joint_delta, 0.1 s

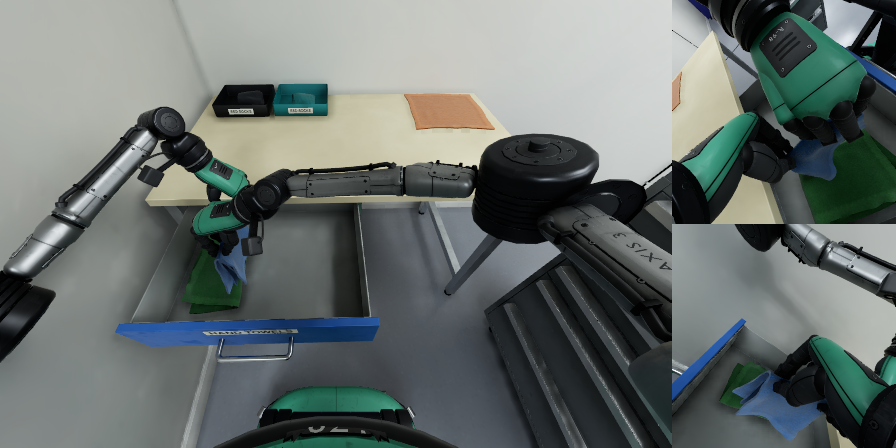R joints 87 3 -103 79 106 -25 -28, 411 248 867, 0 26 -96, 0 96 26, 4, tips 15 33 125, 22 51 126, 5 53 127, -13 50 123, -28 49 110. L joints 51 42 -36 85 76 -94 -64, 515 248 866, 1 24 -97, 0 97 24, 3, tips 17 -32 125, 21 -51 126, 3 -49 126, -12 -47 122, -27 -49 109. Torso joints 249. Base. Head 0 44. Camera 133 0 1296, 63 0 -78, 0 -100 0

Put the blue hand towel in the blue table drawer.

R442478515454501517445496t506543477i497474487m500484491r501497498l500501500 L485508489488477520477497t504457478i497526486m502513492r500500500l500500500 B500500500 E500500
